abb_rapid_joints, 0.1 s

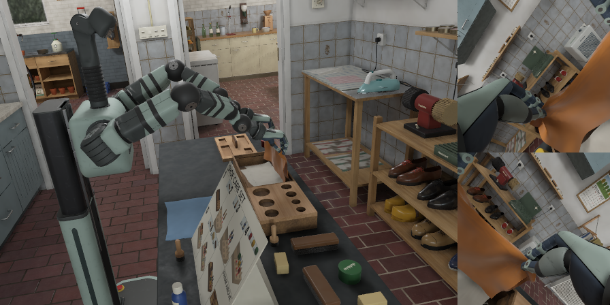R joints 118 3 40 77 37 18 -10, 692 -66 167, 34 -1 -94, 94 -3 34, 0, tips 13 32 106, 19 43 106, 5 43 106, -11 38 102. L joints 119 12 39 81 28 19 -21, 697 111 169, 34 -1 -94, -94 4 -34, 0, tips 13 -33 106, 19 -44 106, 5 -43 106, -11 -39 103. Torso joints 704. Base. Camera 293 -1327 728, 14 91 -39, 98 -18 -8
T_ROB_R: MoveAbsJ [118.5,2.8,40.5,76.9,37.0,18.3,-10.4], vmax, fine, tool0;
T_ROB_R: g_MoveTo 0.0;
T_ROB_R: Set_thumb [13.3,31.9,105.5];
T_ROB_R: Set_index [18.6,43.4,105.9];
T_ROB_R: Set_middle [4.6,43.2,106.3];
T_ROB_R: Set_ring [-10.7,38.4,102.2];
T_ROB_L: MoveAbsJ [119.4,12.2,38.8,80.9,28.4,18.8,-20.8], vmax, fine, tool0;
T_ROB_L: g_MoveTo 0.0;
T_ROB_L: Set_thumb [13.1,-32.8,105.7];
T_ROB_L: Set_index [18.8,-44.1,106.1];
T_ROB_L: Set_middle [4.7,-42.9,106.2];
T_ROB_L: Set_ring [-10.8,-39.0,102.7];
Set_torso [704.1];
Set_base [0.0,0.0,0.0];

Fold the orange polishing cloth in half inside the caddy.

T_ROB_R: MoveAbsJ [119.0,3.2,40.7,79.5,37.7,19.8,-9.2], vmax, fine, tool0;
T_ROB_R: g_MoveTo 0.2;
T_ROB_R: Set_thumb [17.2,68.8,84.6];
T_ROB_R: Set_index [14.9,21.6,94.9];
T_ROB_R: Set_middle [4.3,31.8,99.1];
T_ROB_R: Set_ring [-10.6,38.2,102.1];
T_ROB_L: MoveAbsJ [119.9,12.7,38.7,83.3,28.7,20.3,-20.0], vmax, fine, tool0;
T_ROB_L: Set_thumb [17.6,-69.9,84.8];
T_ROB_L: Set_index [14.9,-21.8,95.1];
T_ROB_L: Set_middle [4.8,-31.8,99.1];
T_ROB_L: Set_ring [-10.8,-38.6,102.5];
Set_base [-0.1,0.1,0.0];
